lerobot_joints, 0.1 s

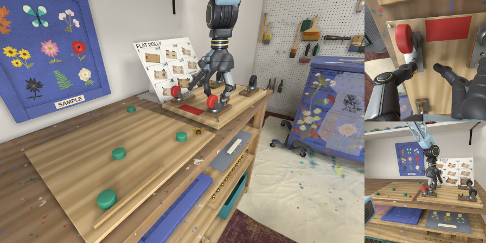R joints 24 35 -16 113 18 34 -29, 544 -329 75, 0 -1 -100, 92 -39 1, 41, tips 0 -33 176, 30 124 157, 0 31 178, -30 125 157. Torso joints 497. Base. Camera 357 304 321, 42 -77 -48, -89 -46 -4
{"j1.pos": 23.8, "j2.pos": 35.3, "j3.pos": -15.9, "j4.pos": 113.3, "j5.pos": 18.0, "j6.pos": 34.1, "j7.pos": -28.8, "grip.pos": 27, "thumb_x.pos": 0.0, "thumb_y.pos": -33.3, "thumb_z.pos": 175.7, "index_x.pos": 30.3, "index_y.pos": 124.2, "index_z.pos": 157.2, "middle_x.pos": 0.0, "middle_y.pos": 30.9, "middle_z.pos": 178.4, "ring_x.pos": -30.3, "ring_y.pos": 124.5, "ring_z.pos": 157.2, "t1.pos": 497.4, "forward.pos": 0.0, "left.pos": 0.0, "turn_left.pos": 0.0}

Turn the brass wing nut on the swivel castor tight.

{"j1.pos": 24.1, "j2.pos": 36.8, "j3.pos": -15.9, "j4.pos": 110.3, "j5.pos": 18.1, "j6.pos": 35.7, "j7.pos": -28.6, "grip.pos": 25, "thumb_x.pos": 0.0, "thumb_y.pos": -30.4, "thumb_z.pos": 175.3, "index_x.pos": 30.3, "index_y.pos": 123.5, "index_z.pos": 157.6, "middle_x.pos": 0.0, "middle_y.pos": 31.0, "middle_z.pos": 178.3, "ring_x.pos": -30.3, "ring_y.pos": 124.5, "ring_z.pos": 157.3, "t1.pos": 497.4, "forward.pos": -0.1, "left.pos": 0.0, "turn_left.pos": 0.0}
